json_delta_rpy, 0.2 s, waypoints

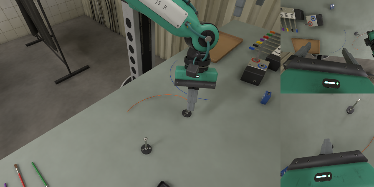R 633 -352 912, 24 -25 -94, -74 -67 -1, 0. L 572 -65 1116, 0 0 -100, 0 -100 0, 110. Base. Camera 844 -668 1347, -59 38 -72, 59 80 -6

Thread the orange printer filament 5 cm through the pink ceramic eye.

{"right": {"position": {"x": 6.2, "y": -14.0, "z": 4.8}, "rotation": {"roll": 1.4, "pitch": 1.6, "yaw": -11.1}}, "left": {"position": {"x": -0.2, "y": -0.1, "z": 0.1}, "rotation": {"roll": -0.1, "pitch": 0.0, "yaw": 0.0}}, "base": {"forward": 0.0, "left": 0.2, "turn_left": 0.0}}
